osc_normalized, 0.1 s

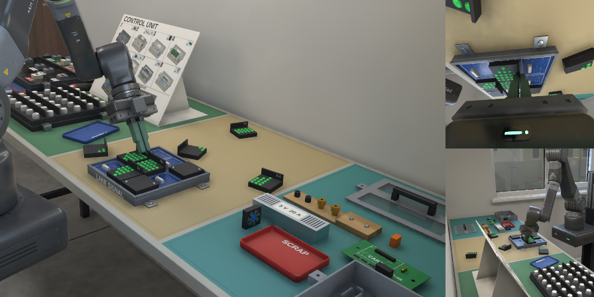R 465 -12 868, -9 -51 -86, 98 -18 0, 3. Base. Camera -304 -827 1327, 74 56 -38, 62 -79 5

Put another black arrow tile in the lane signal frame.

[0.000, 0.000, 0.000, 0.000, 0.000, 0.000, 0.24, 0.000, 0.000, 0.000]
